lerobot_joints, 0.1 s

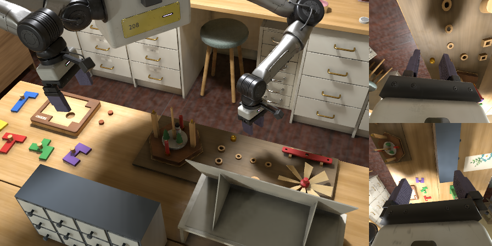R joints -7 122 16 127 -61 65 -2, 389 -343 525, 18 12 -98, 66 -75 3, 94. L joints 62 47 -99 115 -129 73 90, 408 207 126, 12 4 -99, 23 -97 -1, 44. Torso joints 732. Base. Camera 1169 -419 1149, -63 30 -72, 47 88 -5
{"right_j1.pos": -6.6, "right_j2.pos": 122.1, "right_j3.pos": 15.7, "right_j4.pos": 126.7, "right_j5.pos": -61.1, "right_j6.pos": 64.9, "right_j7.pos": -1.8, "right_grip.pos": 100, "left_j1.pos": 61.5, "left_j2.pos": 46.9, "left_j3.pos": -99.5, "left_j4.pos": 115.0, "left_j5.pos": -129.5, "left_j6.pos": 73.0, "left_j7.pos": 90.5, "left_grip.pos": 47, "t1.pos": 731.6, "forward.pos": 0.0, "left.pos": 0.0, "turn_left.pos": 0.0}

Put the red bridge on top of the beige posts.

{"right_j1.pos": -6.7, "right_j2.pos": 122.1, "right_j3.pos": 15.7, "right_j4.pos": 126.7, "right_j5.pos": -61.1, "right_j6.pos": 64.8, "right_j7.pos": -1.8, "right_grip.pos": 100, "left_j1.pos": 61.8, "left_j2.pos": 48.4, "left_j3.pos": -97.8, "left_j4.pos": 108.0, "left_j5.pos": -127.1, "left_j6.pos": 70.2, "left_j7.pos": 89.7, "left_grip.pos": 47, "t1.pos": 731.9, "forward.pos": 0.0, "left.pos": 0.0, "turn_left.pos": 0.0}
